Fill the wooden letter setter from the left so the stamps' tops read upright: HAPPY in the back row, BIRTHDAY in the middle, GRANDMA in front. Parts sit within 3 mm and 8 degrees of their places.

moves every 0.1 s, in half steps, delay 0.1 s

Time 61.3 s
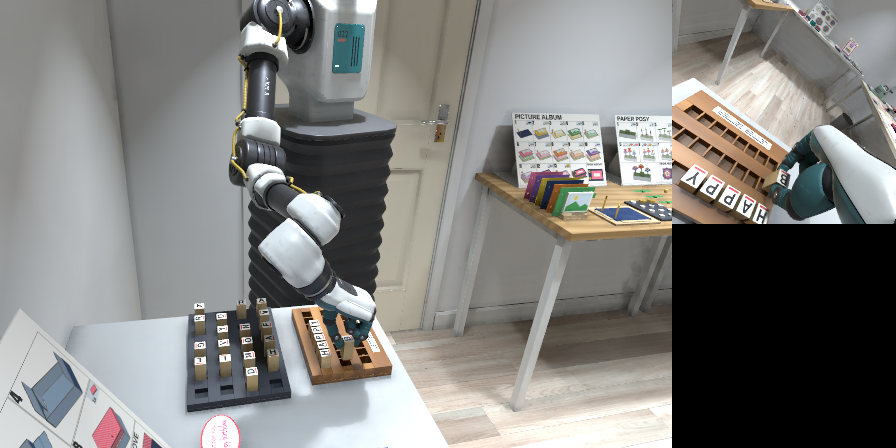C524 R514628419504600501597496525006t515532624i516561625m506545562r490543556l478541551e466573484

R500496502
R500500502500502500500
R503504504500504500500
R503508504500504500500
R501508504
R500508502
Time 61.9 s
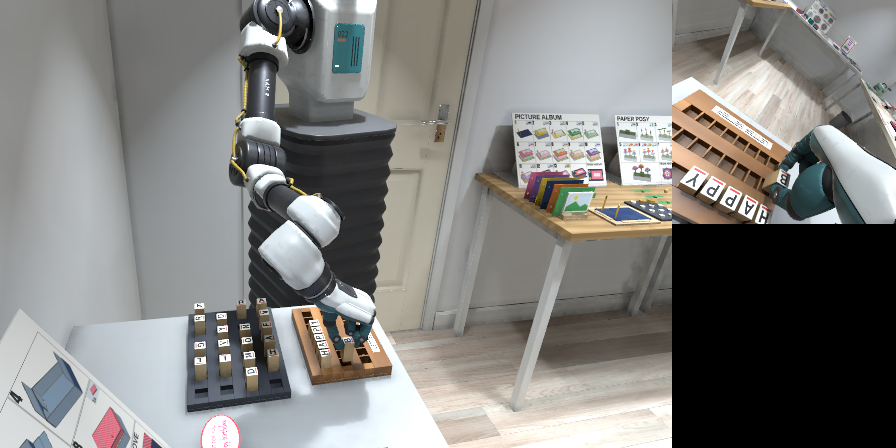C524 R514630419504600501597496523006t515532624i516561625m506545562r490543556l478541551e466573485

R500508502
R500506502
R500506502
R500508502
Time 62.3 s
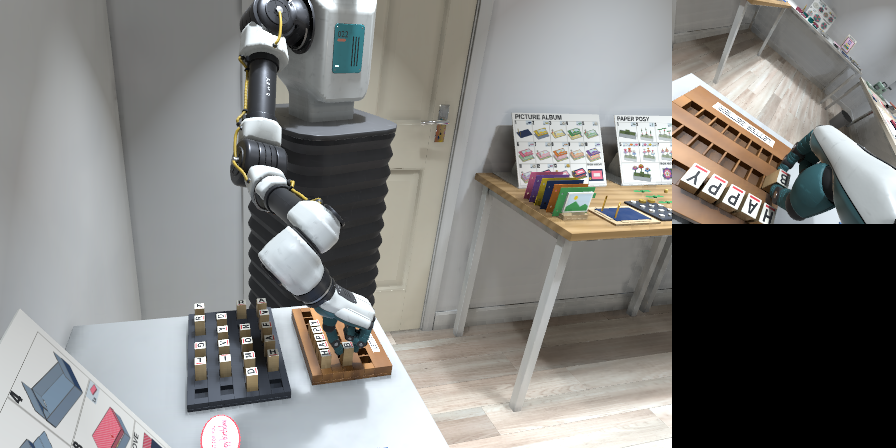C524 R514632419504600501597496523006t515532624i516561625m506545562r490543556l478541551e466573485

R500508502
R501508504
R501506504t502508498i501492498
Rt500503499i500497499
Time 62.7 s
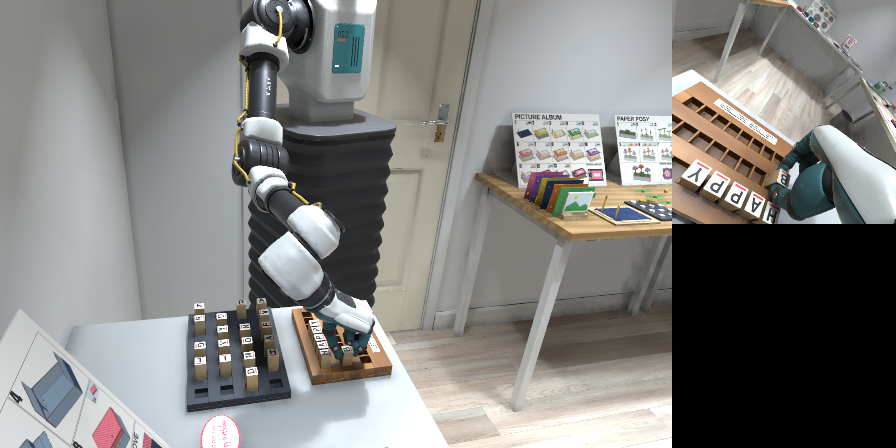C524 R514634419504600501597496523006t515532624i516560625m506545562r490543556l478541551e467573484

R500496502t500499500i500501500
R503490504t500497500i500503500
R503486504t500495500i500505500
R503488504t500494500i500507500m500499505r500498504l500499502
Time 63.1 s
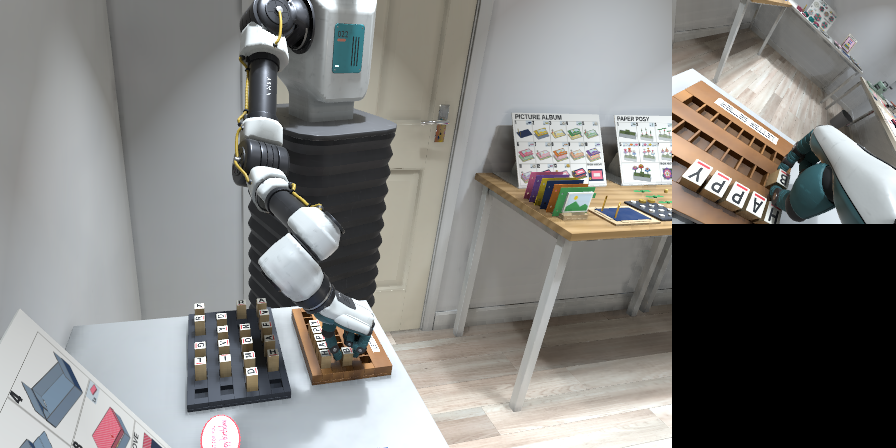C524 R514634419504600501597496523009t515530624i516562626m506545562r490543556l478541551e467573484

Rt500496500i499505500m500499504r500499503l501498505
Ri499502500m500499508r500498506l500499504
Rm500499506r500499504
Rm500500505r500500504l500500502
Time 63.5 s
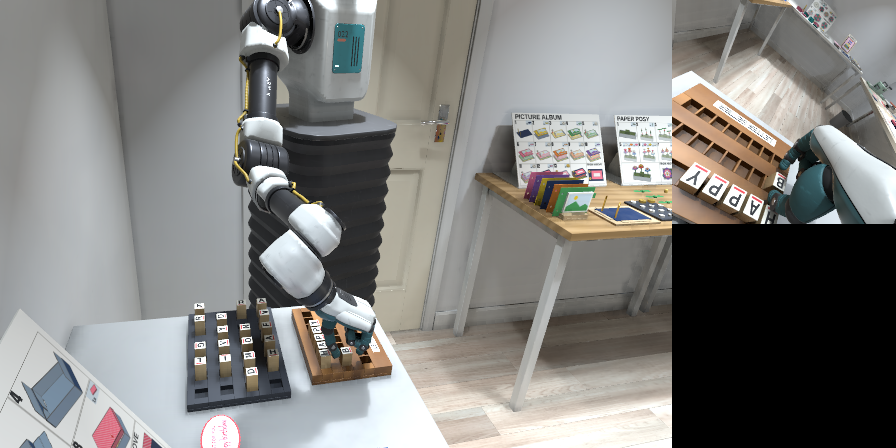C524 R514633419504600501597496523016t515525624i515569626m506544568r490541560l478540555e467573485

R500492502r500500502
R500478502m500500502r500500502l500500502
R496464501498504500500i500498499m500500502r500499503l501499503
R482460500498516500500t501505499i501494498m500500501r500499501l501499501
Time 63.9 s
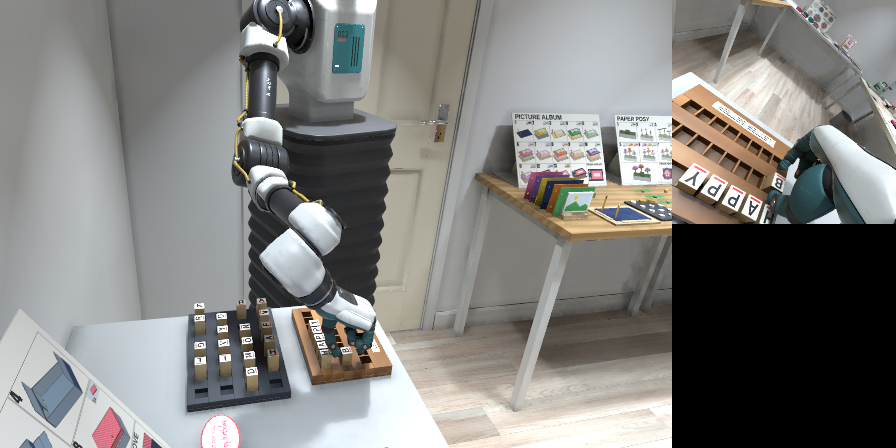C524 R514632419504600501597496523016t515525624i515569626m506543573r490541564l478540557e467573485

R461466498500532500500t500501500i500499500m500501501r500500501l501500501
R440474494500552500500t500503500i500497500
R422480489500566500500t500506499i500494499m500500497r500500498l500501498
R412488489500574498500t501510498i501489498r500500497
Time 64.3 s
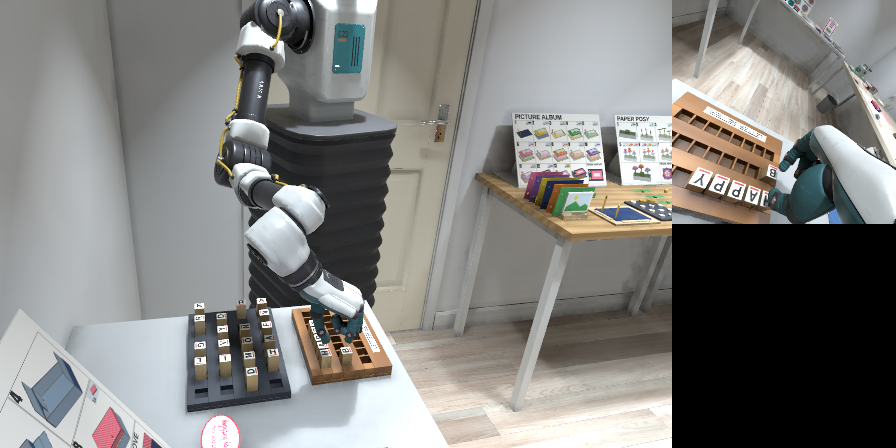C524 R509626418504600500600496507013t515527624i515566625m506544574r490540566l479539559e455576489

R410494488500578498500t500501500i500500501m500500501r500500501l500500501
R410496488500580500500t499495502i499506502m500500502l500500502
R412496487500580500500m500500502
R409498486500580500500t500497501m500500501l500499501
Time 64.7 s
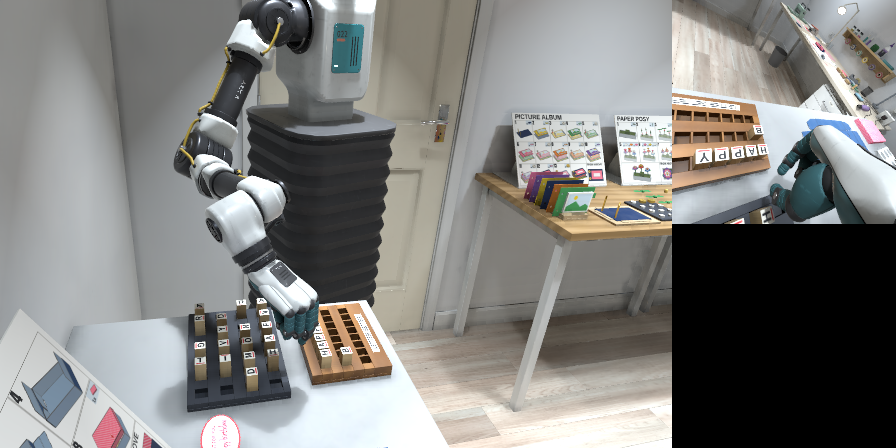C524 R488624414503600498586496449007t515531624i516563625m506543573r490540566l479540559e433576499

R411500485498580500500i500501500
R420504488498572500500
R433512489500562500500
R449518492500546502500
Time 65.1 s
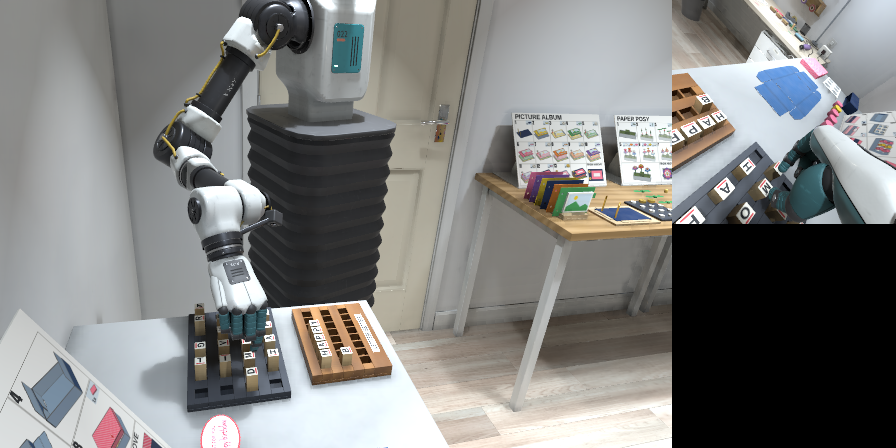C524 R472624412502600496552495415011t515529625i515565626m506543574r490540566l479539560e422573506

R466520495500530502500
R484514499500516502500
hold
hold
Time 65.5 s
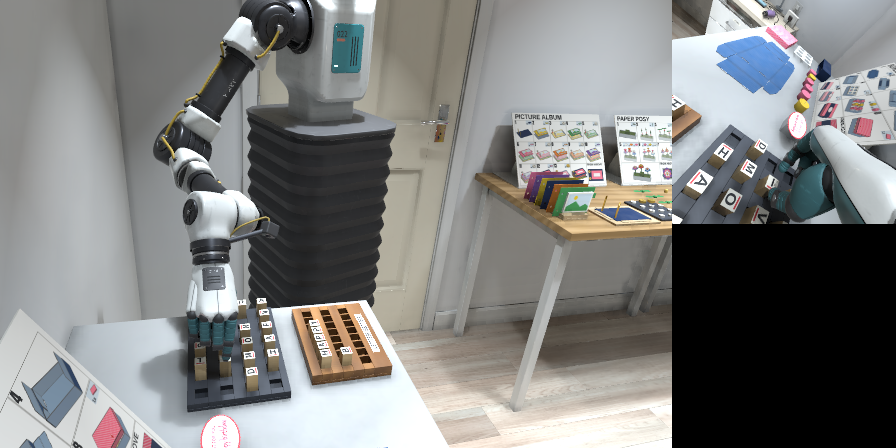C524 R462628410501600496525496403011t515529625i515565626m506543574r490540566l479539560e422574509

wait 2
R502498500
hold
R504498499
hold
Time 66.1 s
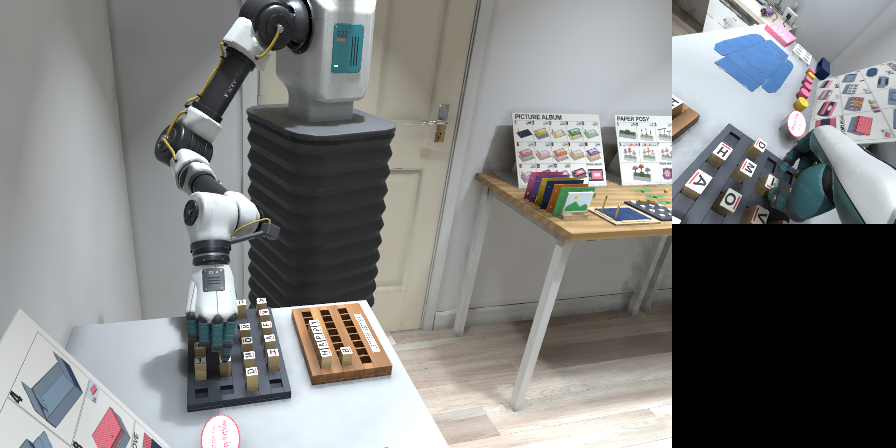C524 R462628410501600496525496403011t515529625i515565626m506543574r490540566l479539560e423574509

hold
R502500502
R500510502
R501520504
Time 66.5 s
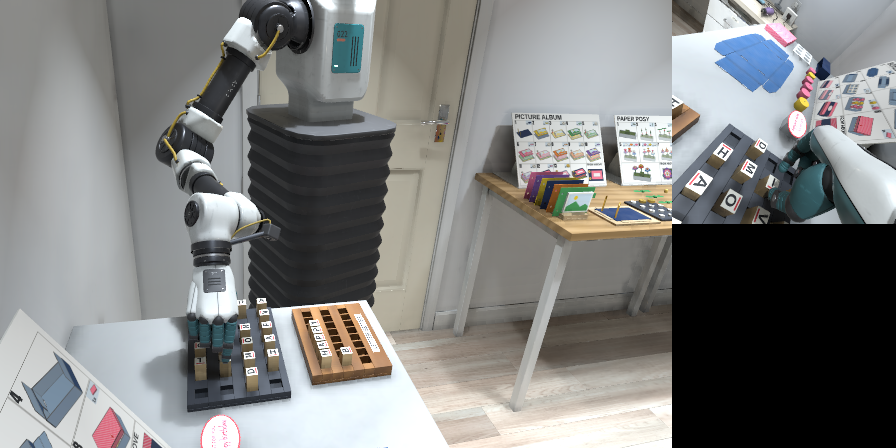C524 R463629410501600496525496403011t515529625i515565626m506543574r490540566l479539560e423575509

R501526504
R502524502t500506500i500494500
R502514500
R502506502t500506500i501494500
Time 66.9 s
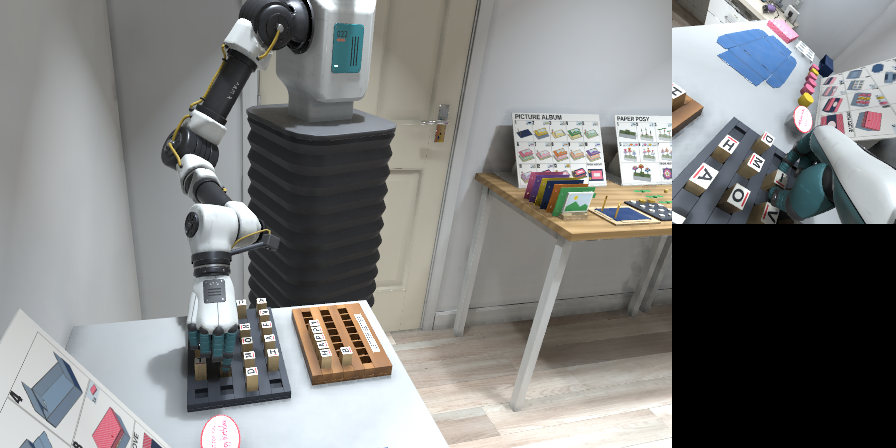C524 R462634410501600496525496403007t515531625i515563626m506543574r490540566l479539560e426577509

R502502502t500503499i501496499
Rt500507497i501492497m500500498r500500498l500501498
Rt501512496i502488496m500500497r500500497l501500497
Rm500500497l501501497
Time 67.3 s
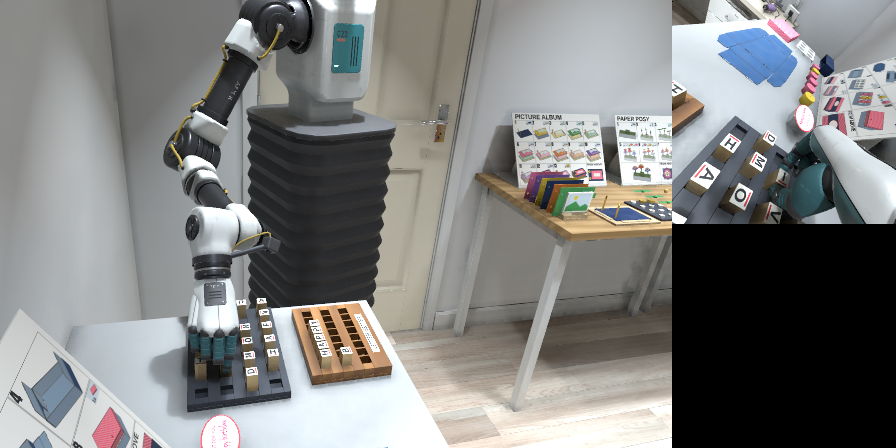C524 R463635410501600496525496403005t515532624i516560625m507544573r490540565l478539559e427577510

Rt502512496m500500497r500500497l501501497
R500492502i501489496m500500497r500500497
R500482502m500500497r500500497l500500498
R500464502t501510497m500500497r500500497l500500498
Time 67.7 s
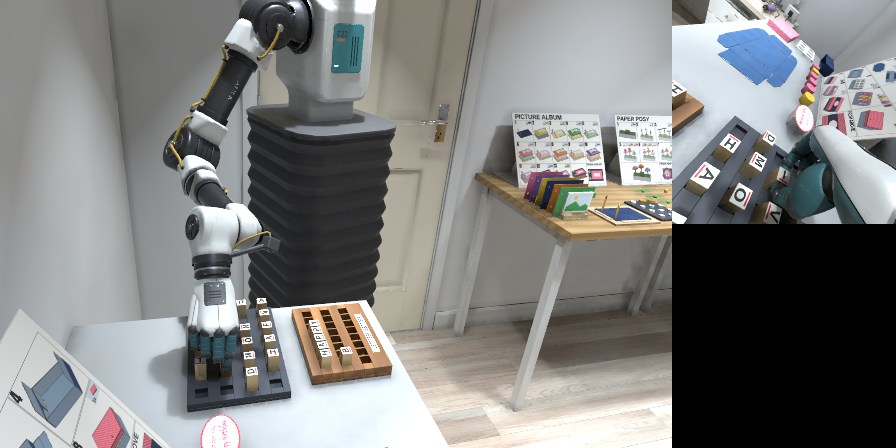C524 R462634410501600496525496403002t515534624i516559625m507544569r490540561l479540555e426577510

R502444502
R511436502500508500500m500500497r500501497l500501498
R526440507500522500500
R547460513500540500500m500500497l500501498
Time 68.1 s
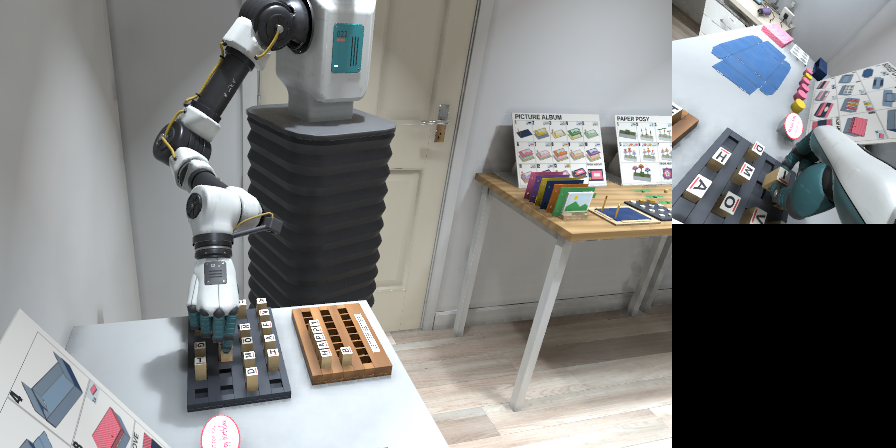C524 R463624410501600496521496402002t515534624i516559625m507544566r491541558l479541553e422574508

R569480521500560500500m500501498r499501498
R584494524500574500500
R593498526500580502500
R595498528500582502500
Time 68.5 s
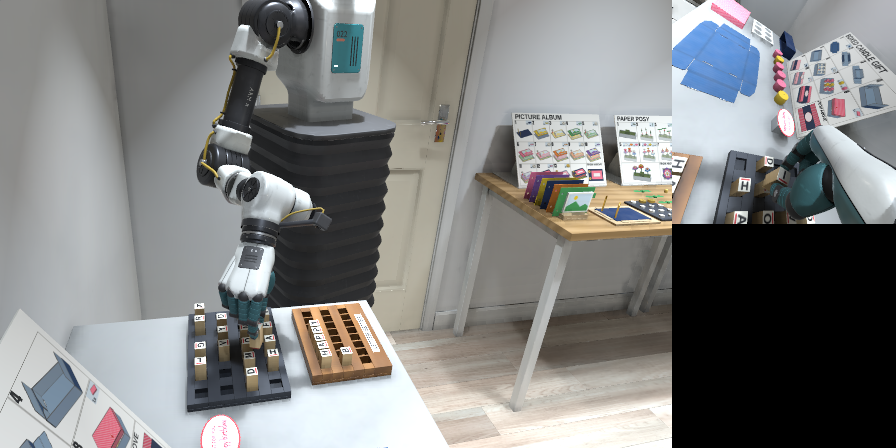C524 R477620414500600495478495403003t515534624i516559625m507545563r490542556l478541551e443585512

R598498529500584500500
R595498528500584500500
R595498528500584502500
R589498527502578502500
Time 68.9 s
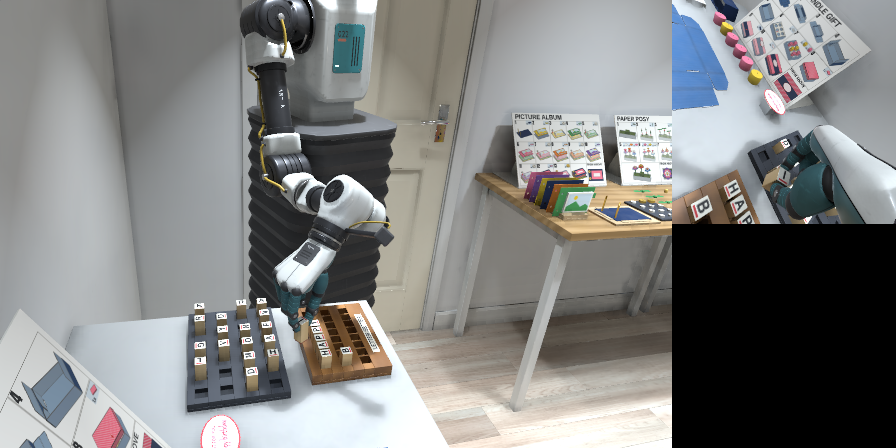C524 R496620420497600497427496432003t515534624i516559625m507545563r490542556l478541551e478586512

R578498523502568502500
R561500518500554500500
R542504514500536500500
R522514510500520500500
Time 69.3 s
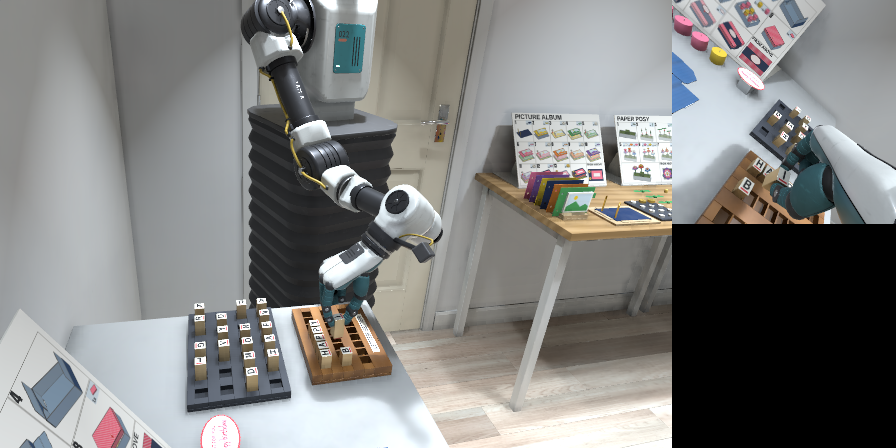C524 R510621424495600498405495470003t515534624i516559625m507545563r490542556l478541551e498577504

R509526502500508500500
R502532500
R502526498
R502514498
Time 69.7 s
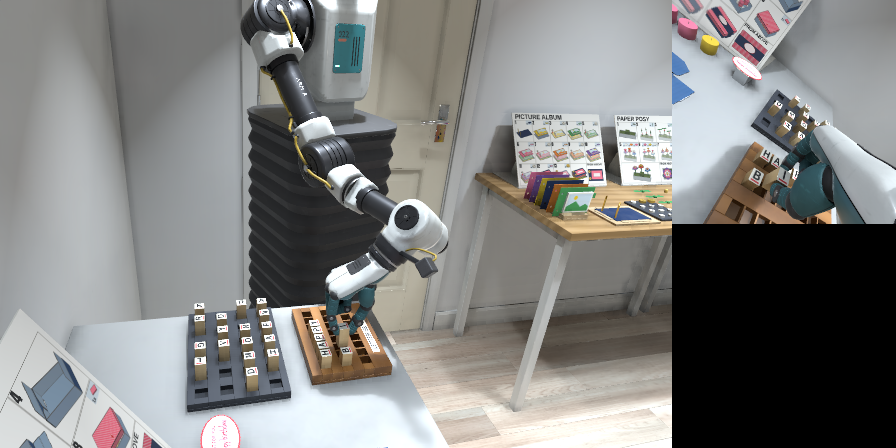C524 R512627424495600499403495475003t515534624i516559625m507545563r490542556l478541551e501574502

hold
R500498502
hold
hold
hold
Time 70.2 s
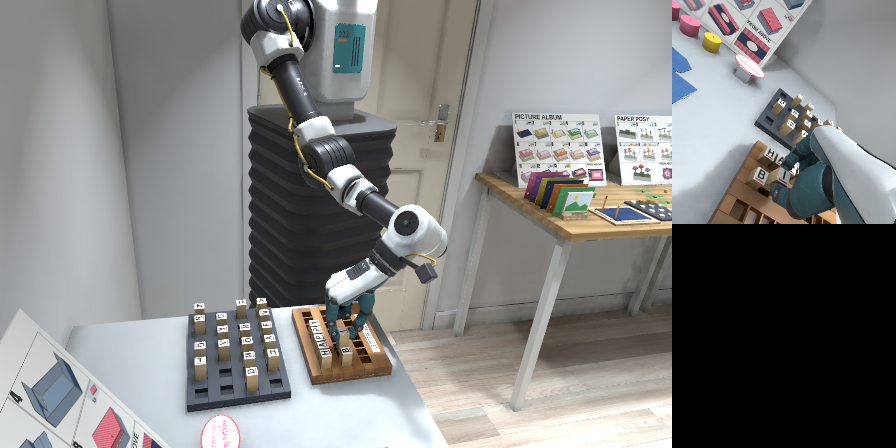C524 R512628424495600499403495475003t515534624i516559625m507545563r490542556l478541551e501573501

hold
R501496504
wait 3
R501498504
R501502506500502500500
R502506508
R501508506
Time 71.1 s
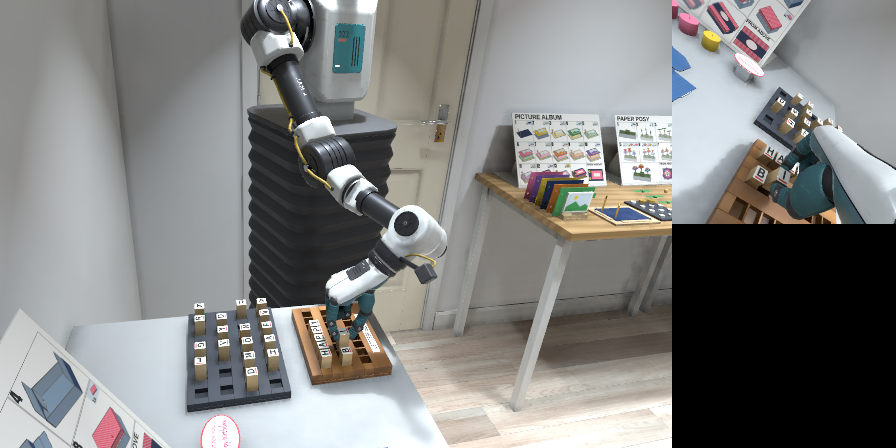C524 R512629424495600499403495476003t515534624i516559625m507545563r490542556l478541551e501574501

R501508504
R500508502
R500508500
R500508502
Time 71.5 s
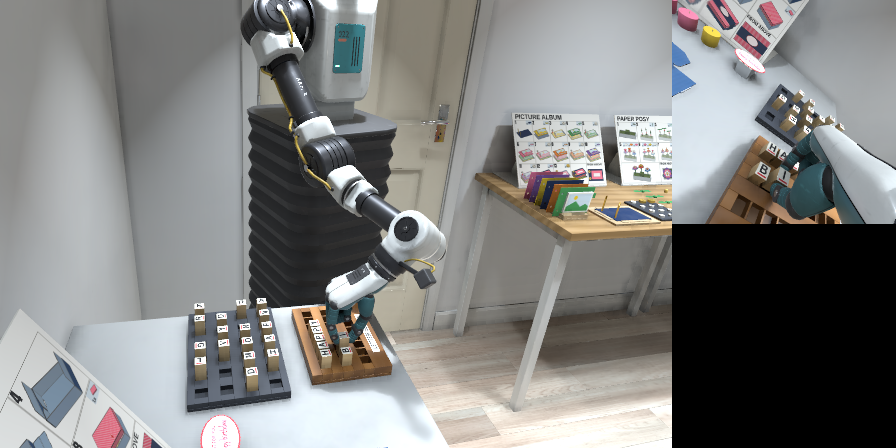C524 R512631425495600499403495476003t515534624i516559625m507545563r490542556l478541551e501574501

R500508502
R500508502
R500508502
R500508502
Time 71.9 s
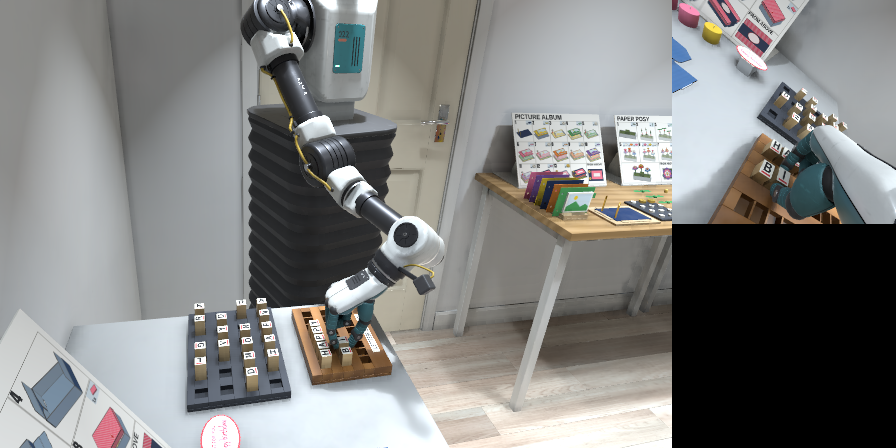C524 R512634424495600499403495476003t515534624i516559625m507545563r490542556l478541551e501573500

R501506504t501506498i501494498r500501500
R503500504t500501500i500499500r500501500
R503494504t500498500i500502500r500499500
R503490504t500496500i500503500r500499500
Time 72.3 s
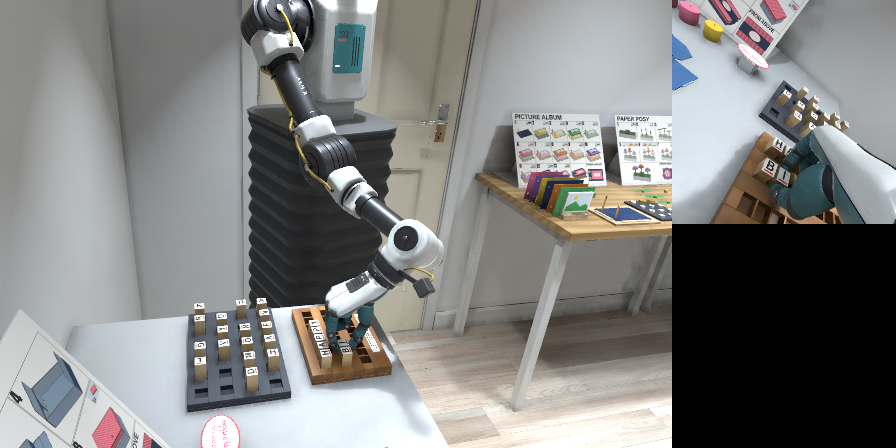C524 R513635424495600499403495476005t515533624i516560625m507545563r490542556l478541551e501573500

R503488504t500494500i500507500m500500502r500499501l500499501
R503490504t500494500i499507500m500499505r500498503l500499504
Rm500500505r500499506l500499503
Rm499501504l501499506
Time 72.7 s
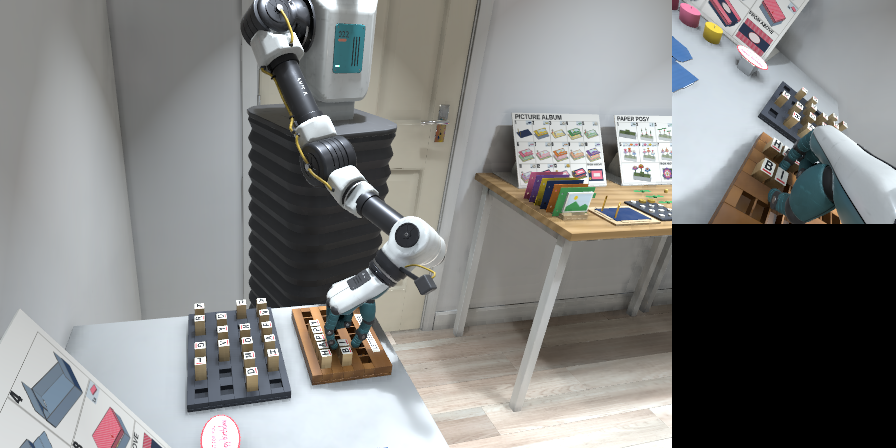C524 R513634425495600499403495476013t515527624i515566625m507544566r490541558l478540553e501573501

R500496502m499501504r500500503
Rm500500502r500500502l501499504
R500488502m500500502r500500502
R500472502m500500502r500500502l500500501
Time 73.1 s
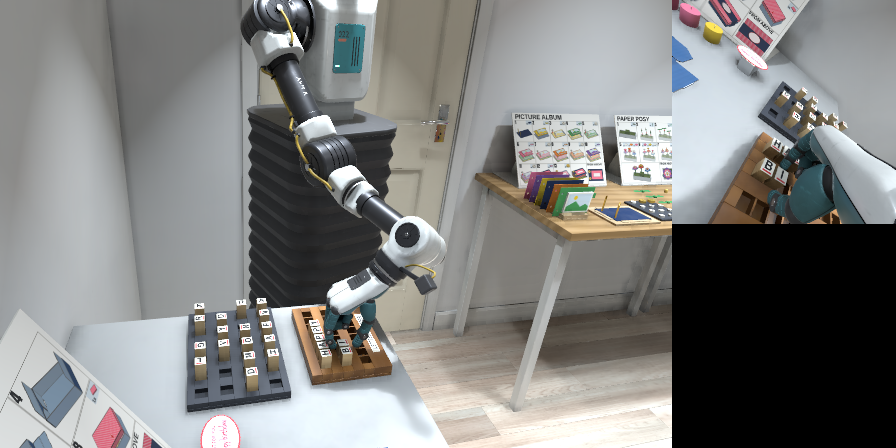C524 R513634425495600499403495476017t515525624i515569625m506545571r490540563l479539559e501573501

R491460506t500501500i500498500m500499503r500500502
R471458508t500506499i501494499m500499501r500501500l500500499
R441466512t500501500i500499500m500499502r500500501l501500500
R414474517t500504499i500496499m500500501r500501500l500500499
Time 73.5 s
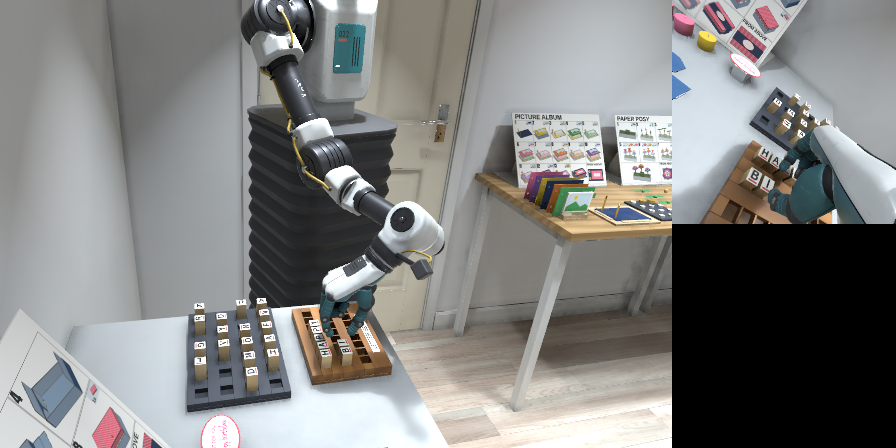C524 R509627425496600499403495476012t515528624i515566625m506544573r490540565l479539559e499575503

R394484521t500499500i500501500r500500501l500500501
R384492523t500503499i500496499m500500499r500500499l500500499
R380496524t500507499i501493499m500500497r500500497l501500497
R378496525t501508498i501491498m500500497
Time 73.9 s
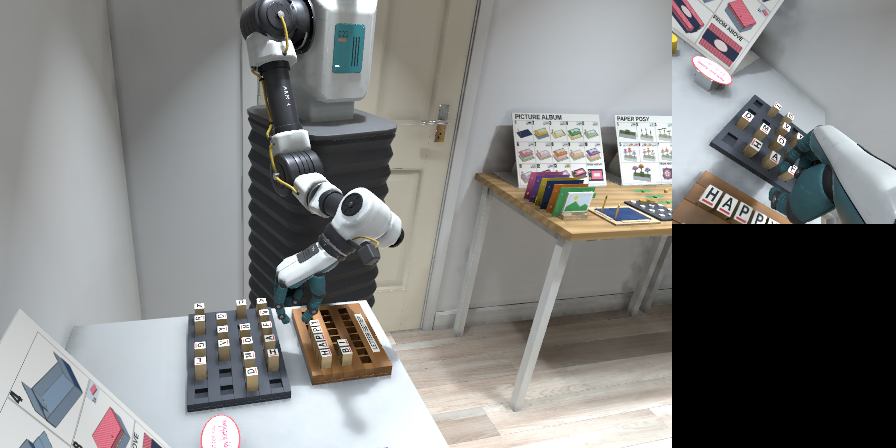C524 R490624428496600499403496476010t515529623i515565625m506544574r490540565l479539559e484583508

R380496522t500497501i500503501m500500502r500500502l500500502
R380496524i499507502m500500502r500500502l500500502
R384500523t499494502m500500502r500500502l500500502
R396504521m500500501r500500501l500500501
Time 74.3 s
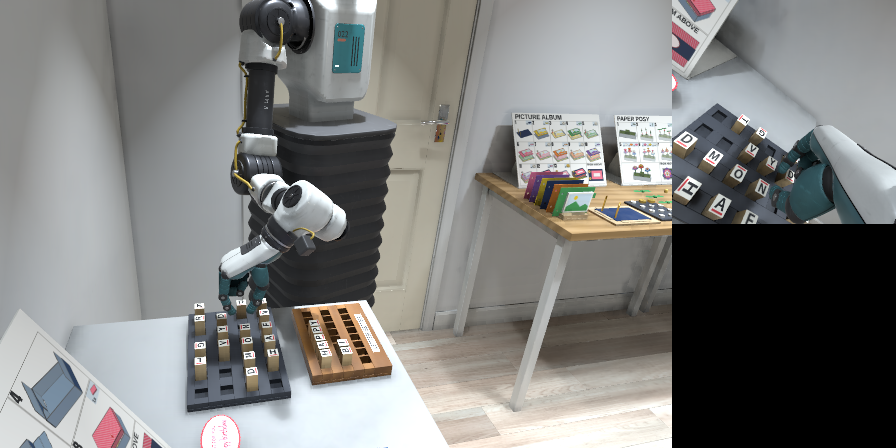C524 R462624434496600499403496476009t515530624i516564625m507543573r490540565l479539559e461588513

R416510517
R439516512
R465516507
R486510503
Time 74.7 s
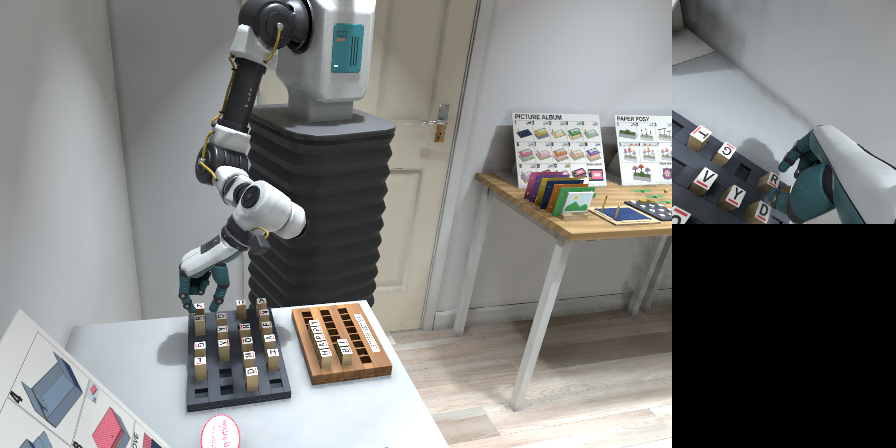C524 R446627436496600499403496476011t515528624i515566626m507543574r490540566l479539560e441585517

R498502502500498500500
hold
R502496500
hold
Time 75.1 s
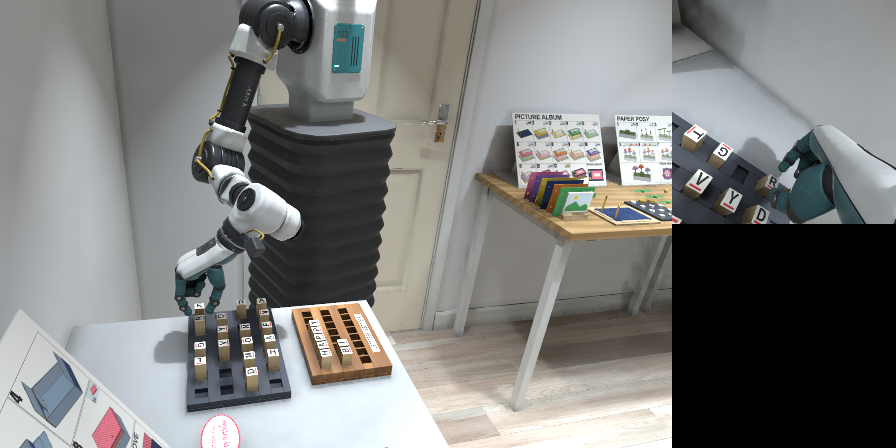C524 R445628437496600499403496475011t515528624i515566626m507543574r490540566l479539560e439585517

hold
R502498500
R504498497
hold
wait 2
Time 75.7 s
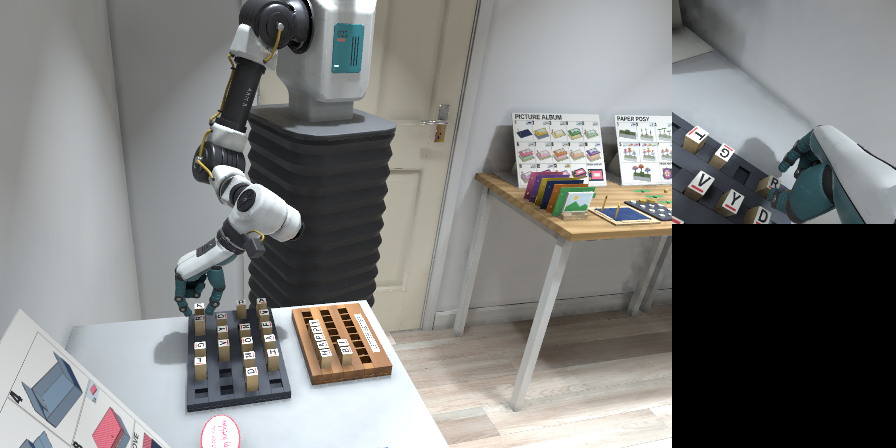C524 R445628436496600499403496475011t515528624i515566626m507543574r490540566l479539560e439585517

R501510504
R501522506
R503526505
R502522502t500505500i500495500
R502514500
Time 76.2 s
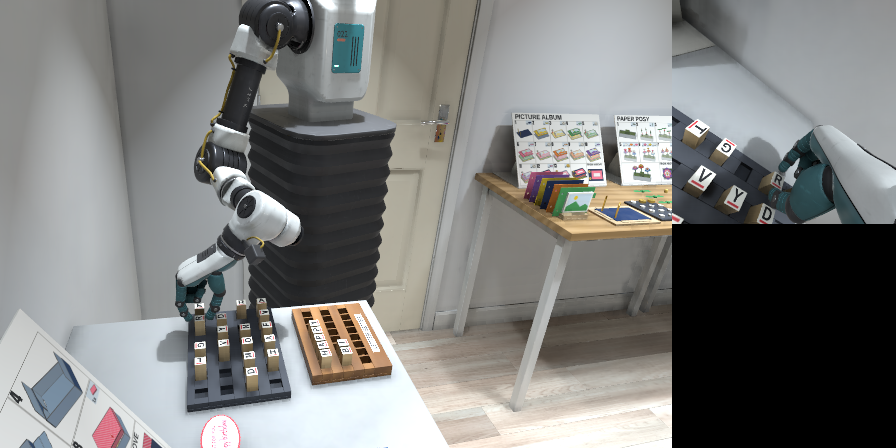C524 R445632437496600499403496475011t515528624i515566626m507543574r490540566l479539560e440585518

R500508500t500505500i500494500
Rt500501500i500498500
Rt501505499i501494498m500500499r500500499l500500499
R502498502t501509497i502490496m500500497r500500497l501500497
